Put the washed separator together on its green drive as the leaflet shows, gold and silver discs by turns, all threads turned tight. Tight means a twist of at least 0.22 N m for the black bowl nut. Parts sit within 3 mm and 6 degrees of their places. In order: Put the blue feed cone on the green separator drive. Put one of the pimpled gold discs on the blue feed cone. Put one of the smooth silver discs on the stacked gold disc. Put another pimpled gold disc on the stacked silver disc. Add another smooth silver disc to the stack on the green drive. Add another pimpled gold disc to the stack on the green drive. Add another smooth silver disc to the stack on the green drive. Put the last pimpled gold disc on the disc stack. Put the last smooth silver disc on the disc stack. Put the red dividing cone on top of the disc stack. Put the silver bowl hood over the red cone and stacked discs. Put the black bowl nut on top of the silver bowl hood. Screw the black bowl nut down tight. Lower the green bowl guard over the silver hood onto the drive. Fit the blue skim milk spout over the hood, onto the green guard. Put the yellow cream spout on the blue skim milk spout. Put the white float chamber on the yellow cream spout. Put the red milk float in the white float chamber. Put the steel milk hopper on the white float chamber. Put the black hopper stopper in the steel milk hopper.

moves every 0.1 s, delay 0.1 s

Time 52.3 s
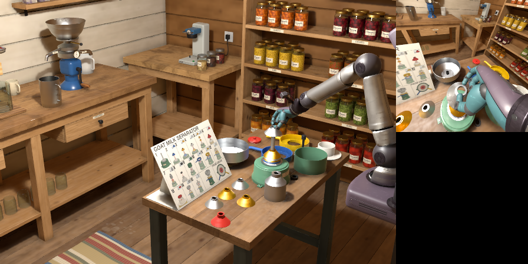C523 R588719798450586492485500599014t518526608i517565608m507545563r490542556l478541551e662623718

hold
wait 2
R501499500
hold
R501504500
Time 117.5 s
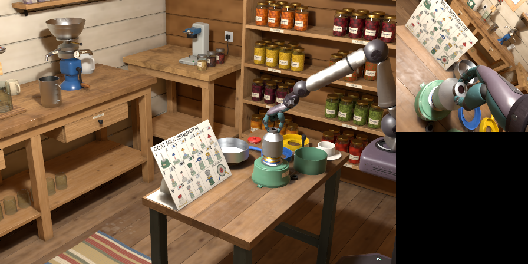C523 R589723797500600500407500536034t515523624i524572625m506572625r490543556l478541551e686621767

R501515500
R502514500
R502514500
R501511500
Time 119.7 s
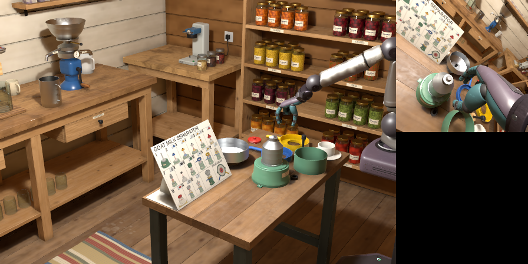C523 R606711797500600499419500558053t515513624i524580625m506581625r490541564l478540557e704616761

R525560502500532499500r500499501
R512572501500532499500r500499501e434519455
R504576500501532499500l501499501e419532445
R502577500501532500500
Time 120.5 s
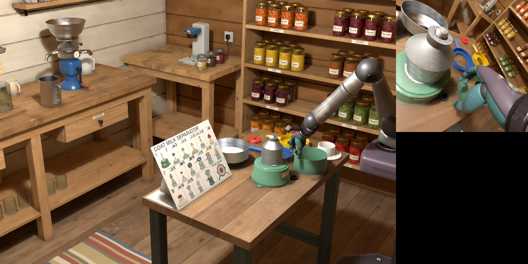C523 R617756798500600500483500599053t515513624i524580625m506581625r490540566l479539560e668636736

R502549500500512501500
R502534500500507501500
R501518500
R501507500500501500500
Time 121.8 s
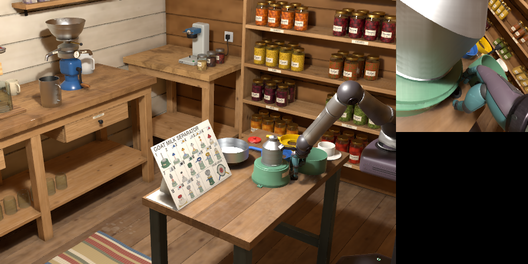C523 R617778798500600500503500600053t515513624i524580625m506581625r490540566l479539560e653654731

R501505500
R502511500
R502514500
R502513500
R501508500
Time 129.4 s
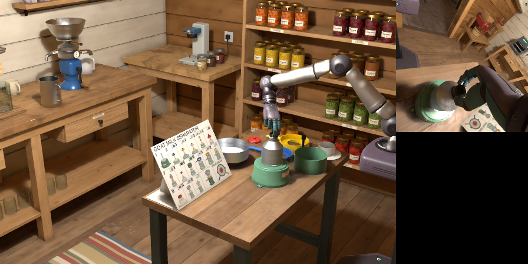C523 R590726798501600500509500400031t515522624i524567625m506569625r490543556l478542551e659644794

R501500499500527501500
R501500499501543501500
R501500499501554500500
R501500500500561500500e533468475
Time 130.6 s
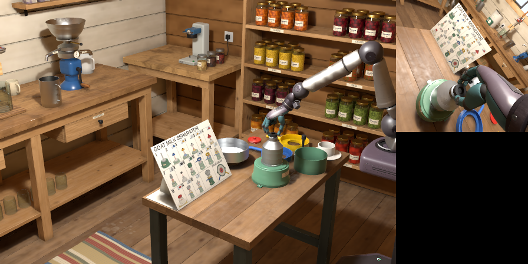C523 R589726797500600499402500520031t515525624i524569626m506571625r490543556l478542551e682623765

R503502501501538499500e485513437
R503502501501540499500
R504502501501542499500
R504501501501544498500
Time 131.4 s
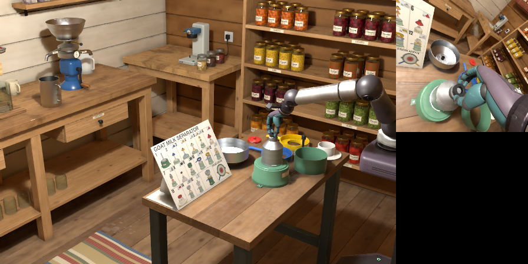C523 R589726798499600499472501596031t518524624i524569626m507570625r490543556l478542551e668645721

R504501499500563498500
R504501499500563498500
R504501499499564498500t497515496m500492498
R504501499499559498500
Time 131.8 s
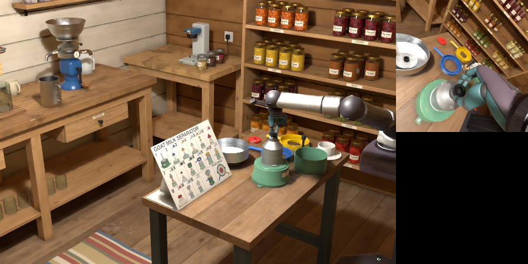C523 R589726798498600501548500588031t517523624i524569626m506570625r490543556l478542551e653666718

R504501498499539498500
R504500498499518498500
Rt498517496i499494498m499493498
hold
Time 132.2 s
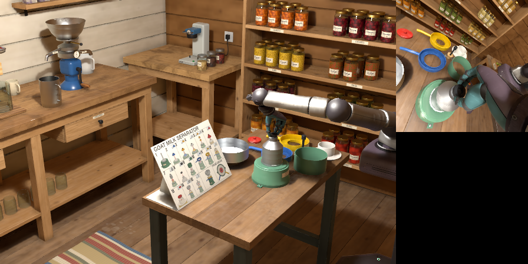C523 R589726798499600501581500558031t516522624i524567625m507569625r490543556l478542551e643673730

hold
R502499500500500500500
hold
hold
hold
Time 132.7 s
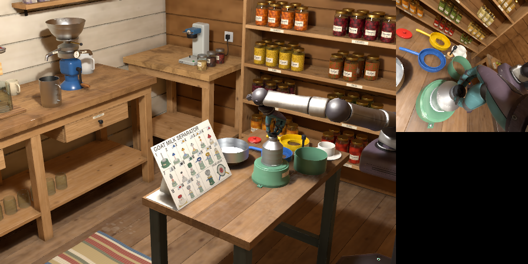C523 R589726798499600501582500558031t515522624i524567625m506569625r490543556l478542551e643673730

R501499500500500500500
hold
R502499500
hold
Rt499515496m500494498
R503500499499499499500t500507498i500498499m500497499
R504500497498498498500t500499500i500501500m500501500
R503501496t500498500i500503500m500503500
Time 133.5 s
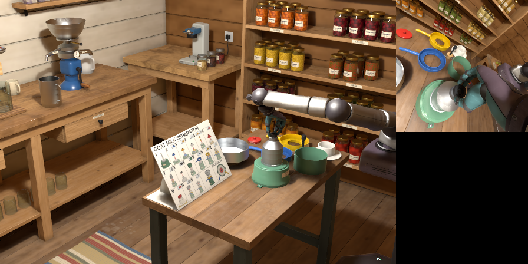C523 R589726798499600501581500558032t515522624i524568625m506569625r490543556l478542551e642673730

R502501497t499496500i500505500m500505500
R501500499500490500500t499494500i500509500m500507500r500499502l500499501
R500499501500477500500t499495500i500508500r500498506l501498505
R501499500500461501500t500498500i500504500r500499504l500499504
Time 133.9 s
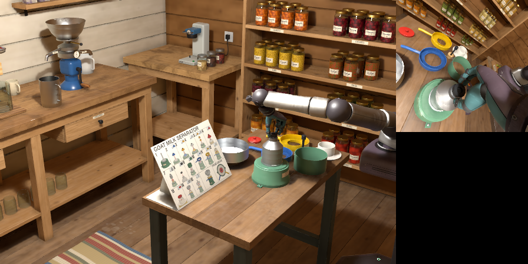C523 R589727798500600500577500564044t515516624i524575625m506576625r490543557l478541552e643672730

R502499500500448501500r500497504l500499503
R502499500500440500500r500498504l500500502e541467467
R502498500501437500500
R502499500501437500500l501500502
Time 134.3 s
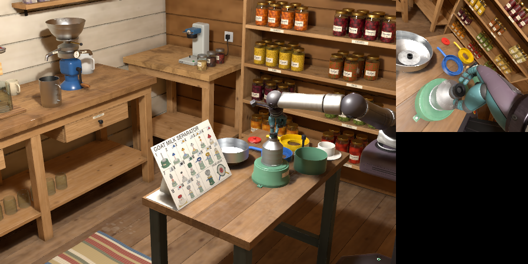C523 R589727798500600499523501597047t515515624i524578625m506577625r490539563l478540556e654663719

R502499500501437501500r500500502
R502500500500438501500l500500502
R502501501500440501500r500501501
R501499501500446501500r500501501
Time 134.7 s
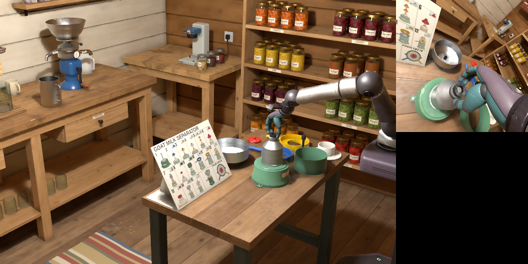C523 R589727798501600499448502585047t515515624i524578625m506577625r490539565l478540558e669642724

R501497500501455501500
R500496499501462502500l501499501e521473567
R501497499500466501500
R501497500500467501500
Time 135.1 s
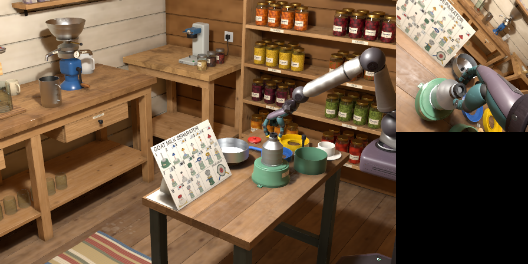C523 R589728797501600500410501544047t515515624i524578625m506577625r490540566l479539559e678626751

R501497501499468501500
R501497501499467501500
R501497501499466501500
R501498500499458501500
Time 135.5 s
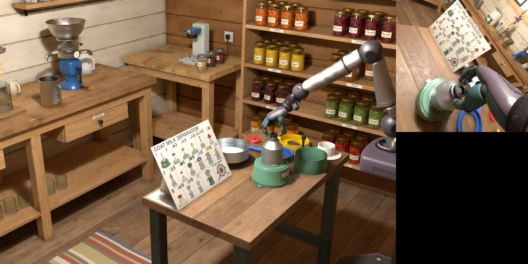C523 R589727798501600500400501504047t515515624i524578625m506577625r490540566l479539560e682623771

R501499500499448501500
R501499501499440501500e482520544
R501499501499437501500
R502499501499437500500
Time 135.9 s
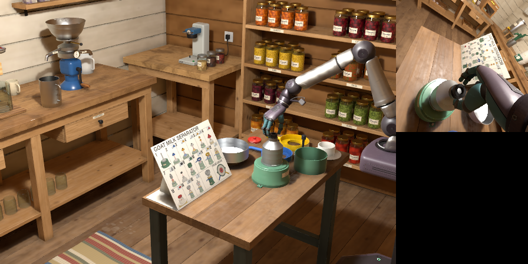C523 R589727798500600501418501443047t515515624i524578625m506577625r490540566l479539560e680627788

R502500501500437500500
R502500501500437499500
R502500501500436499500
R502500500500436499500
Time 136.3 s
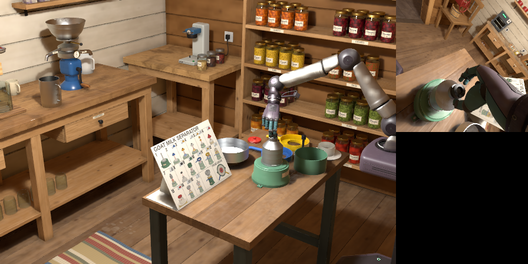C523 R589726797499600501483500401047t515515624i524578625m506577625r490540566l479539560e669638799

R502501501500438499500e458541497
R502500500500455499500
R502500500500476498500
hold
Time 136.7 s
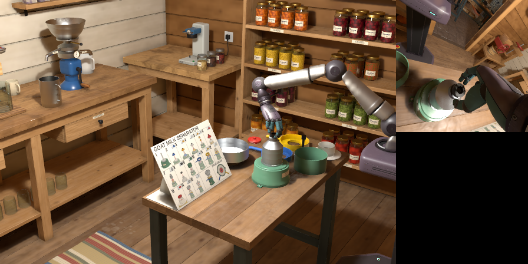C523 R589727798499600499548500412047t515515624i524578625m506577625r490540566l479539560e656651800

hold
R502500500501500500500
hold
hold
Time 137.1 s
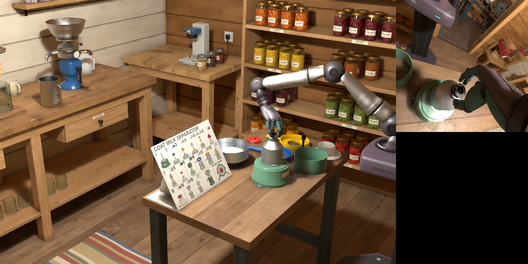C523 R589727798500600500551500414047t515515624i524578625m506577625r490540566l479539560e654653800

R501499500500501500500t500504500i500497500m500497500
Rt500510500i500490500m500495500
R501499500500502500500t500505500
R502500500500502500500t500504500i500496500m500495500
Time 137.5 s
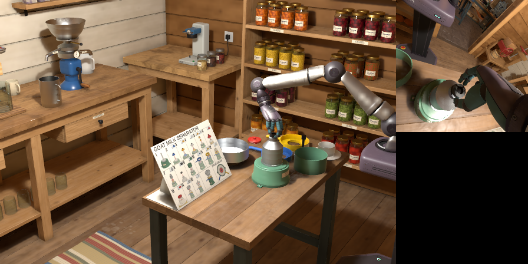C523 R589727798500600500550500414037t515521624i524571625m506574625r490540566l479539560e654653799

R502499500500502500500t500498500i500501500m500495500
R502499500500504500500t501505499i499498499m500498499
R501499500500514500500t502518496i499491498m500494498r500500497l500500498
R502500500500527500500t502521495i499490498m500493497
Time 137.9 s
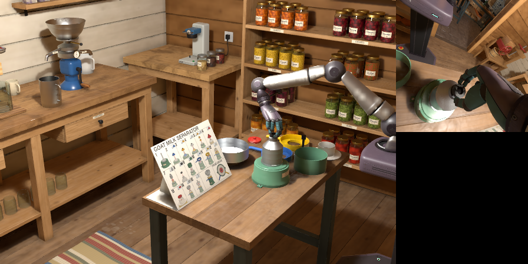C523 R589727798500600500547500412034t515521624i524570625m506570625r490540566l479539560e655652800

R502499500500543501500t502522494i499490498m500492497r500500497l501500497
R502499500500554501500t503525493i498488497m500491497r500500497
R502499500500560501500t504528491i498486496m500489496r500500497l501501497
R502499500500562500500t505531490i498485496m500488496r500500497e537462483
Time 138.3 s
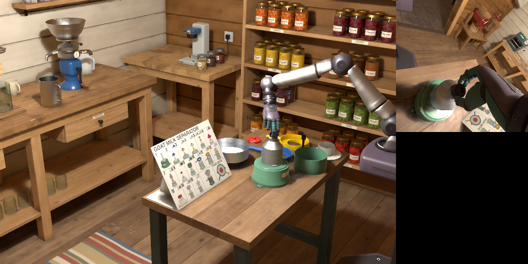C523 R589727798500600500494500400030t514523624i524568625m506569624r490540562l479539556e663644801

R502499500500562500500t505532488i498484495m500487495r500500497l500500498
R502499499500562500500t506536487i497481495m499484495r500500497l500500498
R502499499500562501500t506532489i497483495m499485495l500500498
R502499500500562501500t506529491i497485496m500487496r499501498l500501498
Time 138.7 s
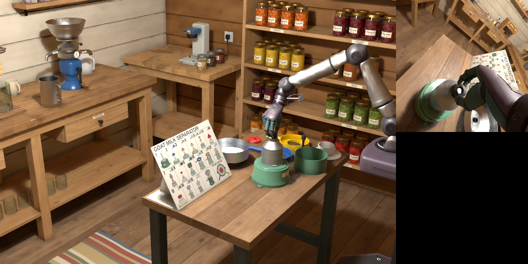C523 R589727798501600500426501433029t513524624i525568625m506569625r491540559l479540553e676631794

R502500500501556501500t506524493i498488497m500491497
R502500500501550500500t505518496i498490498m500493498l500501499
R502500500501545500500t505514497i498492498m500495498r500501499l500501499
R502500499500542500500t504511498i498493498m501496499
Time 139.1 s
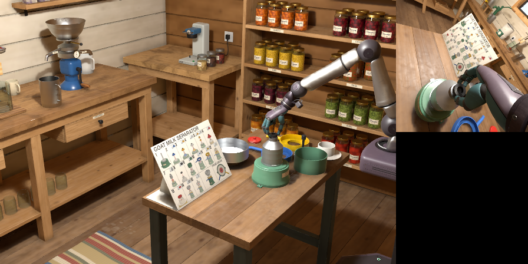C523 R589727798501600500400501495030t514524624i524569626m505569625r490541557l479541552e683624780

R502500499500540500500t503510498r500501499l500501499e491501444
R502500499501538500500t503513497i499490498m500494498r500502499e488506441
R502501499501539500500t503520495i498487497m500491497e485512438
R502501499501540499500t503523493i498485496m500489496
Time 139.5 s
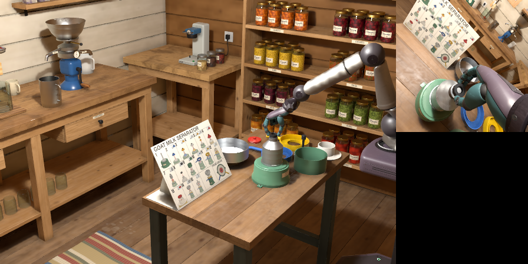C523 R589727798500600499410501544031t515523624i524569625m506569625r490543556l478542551e681623761

R502500499501542499500t503524493m500489497
R501500499501548499500t504523493
R501499499501555499500e469549433
R501499499501560499500t503522494m500490497
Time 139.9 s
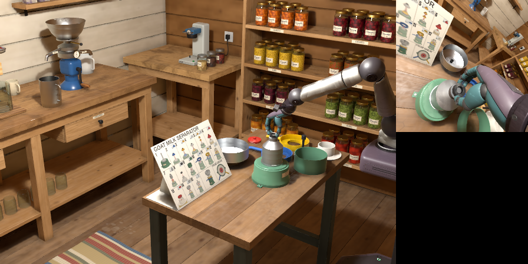C523 R589727798500600498447501585030t515524624i524569625m506569625r490543556l478542551e674632737

R501499499501562499500
R501499499501562499500t503520495i498488497m500492497
R501500499501562499500t503518496i498489498m500493498
R501500499500562499500t503517496
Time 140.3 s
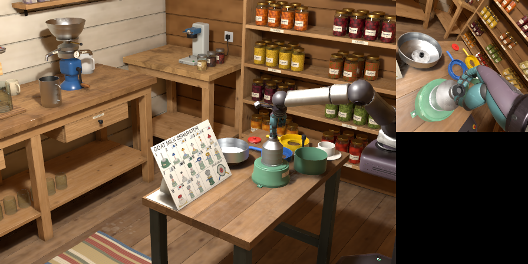C523 R589727798499600499520501598030t515523624i524569625m506569625r490543556l478542551e660651723

R501500499500560499500t503516496i498490497m500494498
R501500499500543499500t503514497i498491498m500495499
R502500499500522499500t503512498i498492498
Rt504513497i498491498
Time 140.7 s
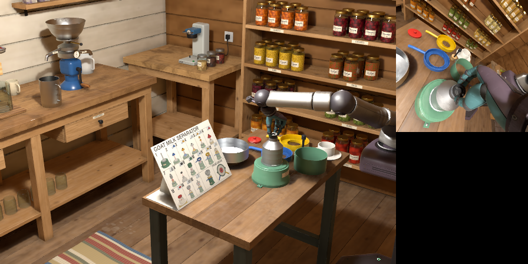C523 R589727798500600501575500566031t514523624i524569626m506569625r490543556l478542551e646664731

hold
Rt502514497
Rt501511498i499493499m500496499
Rt500504499i500497499m500499499
R501500500500499500500t500499500i500501500m500501500
Rt500497500i500503500m500503500
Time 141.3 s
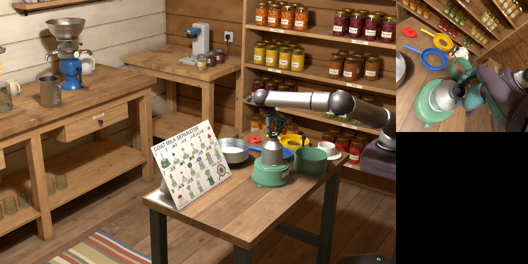C523 R589727798500600500577500564032t516522624i524569626m506569625r490543556l478542551e645665732

R501499500500498500500t500495500i499505500m500505500
R501499500500488500500t500492500i499509500m500509500r500499502l500499501
R501499501500474501500t499496500i500506500m500506500r500498506l501498505
R502499500499459501500r500498504l500498504
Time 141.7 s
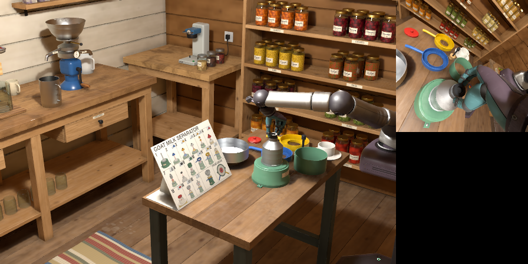C523 R589727798500600500574500568043t516517624i524575626m506575625r490543556l478542551e646665731

R502498500500448500500r500497504l501498506
R502498500500441500500r500498504e542462481
R502499500501438500500i500499500l501500504
R502500500501437500500l500500502
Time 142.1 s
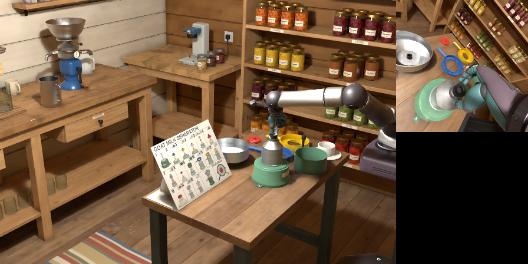C523 R589727798500600499524501597048t515515624i524578626m506578625r490539562l479539557e657654723

R502499500501438501500r500501502
R502500500500442501500
R502500500500447501500
R501499500500452501500
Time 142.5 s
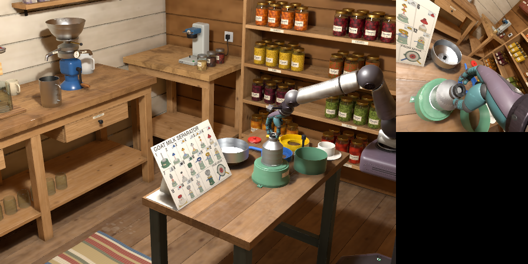C523 R589727798501600499449501586047t515516624i524578626m506578625r490540565l479539559e672635733

R501497500500456501500e522472568
R501496500500460501500e519481564
R501497500500462501500e515488559
R501497501500462501500e512494555
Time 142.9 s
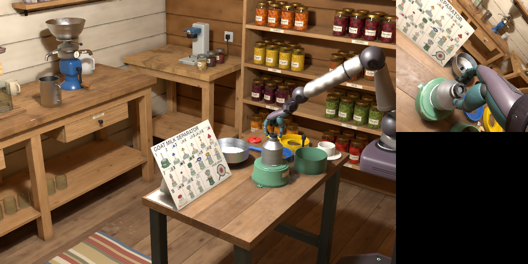C523 R589728797501600500411501545047t515516624i524578626m506578625r490540566l479539559e680624757

R501497501500462501500
R501498501499462501500
R501498500499456501500
R501498500498448501500
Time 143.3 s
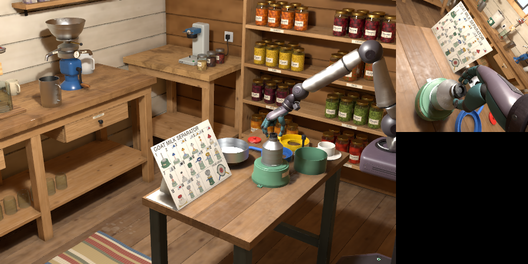C523 R589727797501600501400501500047t515516624i524578626m506578625r490540566l479539559e683623775

R500497501498441501500
R501498501498438501500
R502498501499438500500
R502499501499438500500
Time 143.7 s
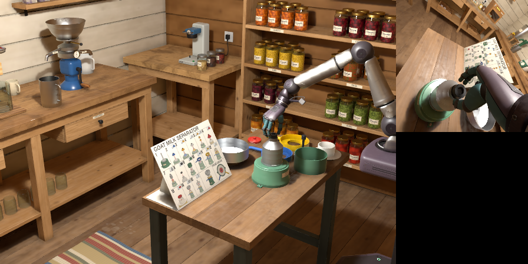C523 R589727797500600501423501436047t515516624i524578626m506578625r490540566l479539559e679629793

R502499501499438500500e461539523
R502500502499438499500
R502500501500438499500
R502500501500438499500
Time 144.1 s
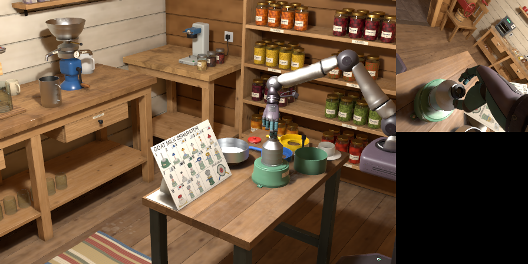C523 R589727797499600500490500400047t515516624i524578626m506578625r490540566l479539559e667642802

R502499501500453499500
R502499501500474499500
hold
hold
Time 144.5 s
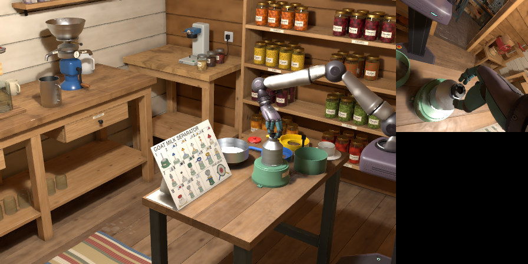C523 R589727798499600500548500412047t515516624i524578626m506578625r490540566l479539559e656653802

hold
R501500500500501500500t500503500i500497500m500498500
R501499500500502500500t500510500i500494500m500490500
R502499500500502500500t500505500i500494500m500495500
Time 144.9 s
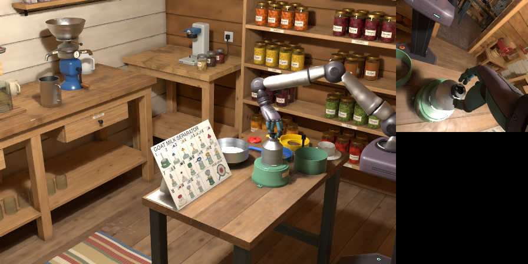C523 R589727798500600500549500413041t515519625i524575626m506575625r490540566l479539559e655653802

R502499500500502500500t500504500i500494500m500495500
R502499500500502500500t500504499i499497499m500499499
R502499500500504500500t501518496i499492498m500492498r500500498l500501498
R502499500500514500500t503531490i498486496m499487495r500500497l501500497
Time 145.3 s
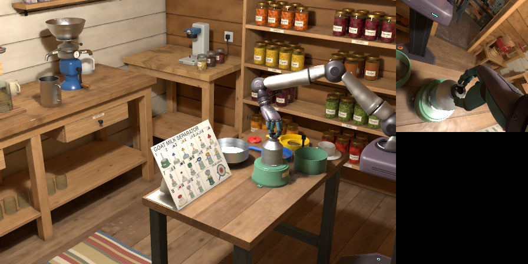C523 R589727798500600500547500412034t515522624i524570625m506570625r490540566l479539559e656653802

R502499500500527500500t504536487i498483495m499484494l501501497
R502499500500543500500t505537485i498482494m499484493r500500497l501501497
R502499499500554500500t506535486m500485494r500500497e533466498
R502499499500560501500t505532489i498484496m500486495r500500497l500500498
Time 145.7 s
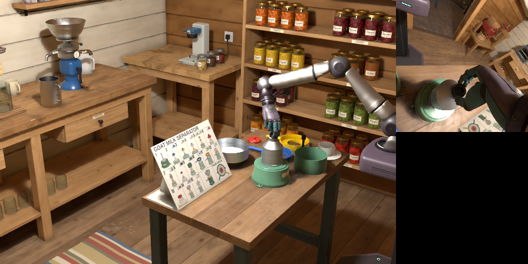C523 R589727798500600501511501401030t513524624i524569625m505569624r490540562l479540555e661648803

R502499499500562501500t505528491i498487497m500488496r500500497l500500498
R502499499500562501500t505524493i498490497m500491497l500500498
R501499499499562501500t504519495i499492498m500493498r500501498l500501498
R502499500500563501500t504515496i499494498m500495498l500501498
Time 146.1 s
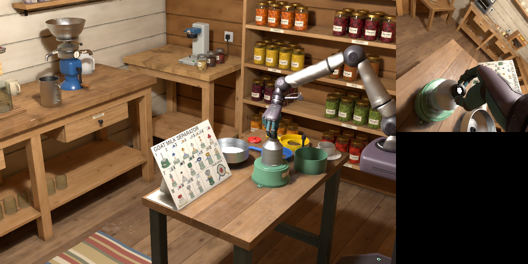C523 R589727798500600500439501421031t514523624i523569625m506569625r491540558l479540553e674634798

R502499500500562500500t504513497r499501498
R502499499500555500500t504514497r499501499l500501499
R501499499500548501500t504521494i499488497m500490496r499501499
R502499499501543501500t505530490i498484496m500486495r500502499
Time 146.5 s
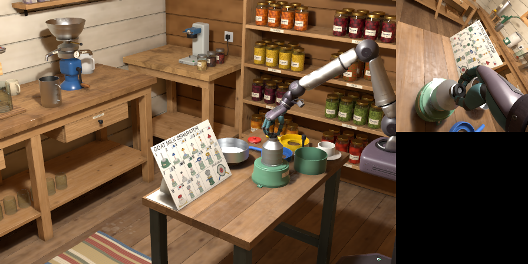C523 R589727798501600499402501482031t514524624i524570625m506570624r490541557l478542551e683625785

R502499499501540500500t505533488i498483495m500485494
R501499499501538500500t505534487i498481494m499483494e491500445
R501499499500537500500t505533488
R501499499500538500500t505532489i497481495e486509441
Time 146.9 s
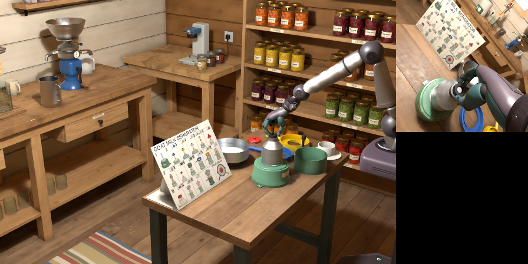C523 R589727798501600499405501531030t514525624i524570625m506569624r490543556l478542551e682623768

R501500499501540500500t505529490i497483496m500485495
R501499500501542500500t504525492i498486497m500487496
R501499500502547500500t503522493i499488497m500490497e475536428
R501499500501554500500t503519495i499489498m500491498
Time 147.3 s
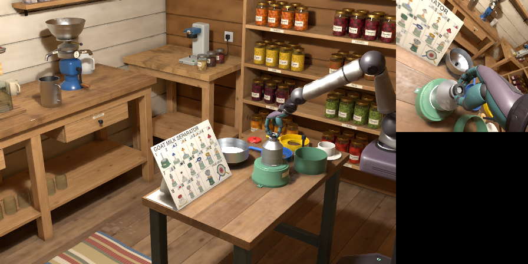C523 R589727798500600499432501573030t515524624i524570625m506569624r490543556l478542551e676627746

R501499499501560500500t502517496m500492498
R501499499501562500500t502517496i498490498
R501499499501562499500t502516497i498491498m500493498
R501499499500562499500t502515497i499492498m500494498
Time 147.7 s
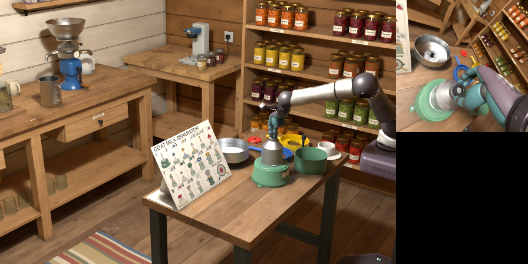C523 R589727798499600499498501600031t515523624i524570626m506569625r490543556l478542551e665644725

R501499500500562499500
R501499500500562499500
R501499500500547499500
R502499500500526499500t503515497
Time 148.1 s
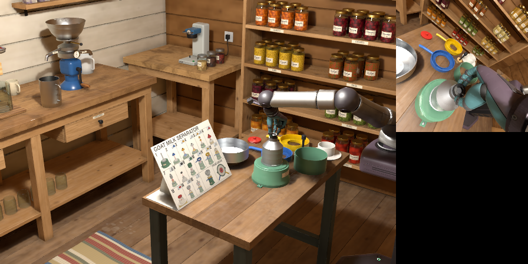C523 R589727798499600500568500573031t514523624i524569626m506569625r490543556l478542551e649661728

R502499499t504515497
Rt504514497i499493498
Rt503510498i499495499m500496499
Rt502509498
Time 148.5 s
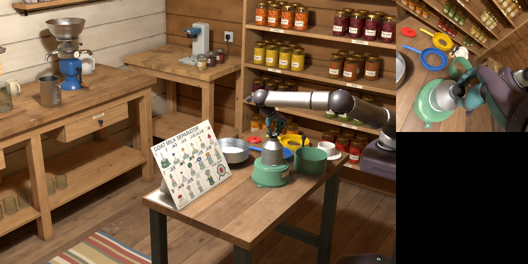C523 R589727798500600500578500563032t515523625i524570625m506569625r490543556l478542551e645664733

Rt501504499i499497499m500498499
R501499500500499500500t499500500i501500500m500501500
Rt500498500i500502500m500502500
R501499500500499500500t500496500i500504500m500504500
R502499500500490500500t500492500i499508500m500508500r500499502l500499501
